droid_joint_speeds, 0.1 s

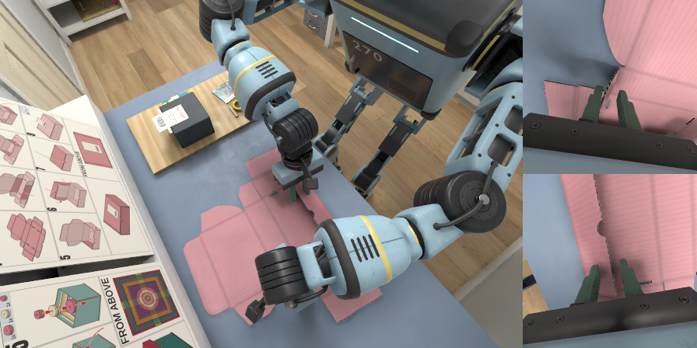R joints 127 8 -108 93 91 -59 8, 486 69 35, 10 24 -97, 97 -23 4, 31. L joints 110 16 -74 45 78 -103 15, 640 206 46, -19 3 -98, -23 -97 1, 24. Torso joints 365. Camera 723 239 687, -28 -38 -88, -73 68 -6

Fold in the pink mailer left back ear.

[0.00, -0.01, 0.00, -0.01, 0.00, 0.00, 0.00, 0.72, 0.05, -0.21, -0.05, -0.42, -0.03, -0.09, -0.18, 0.78, 0.000]
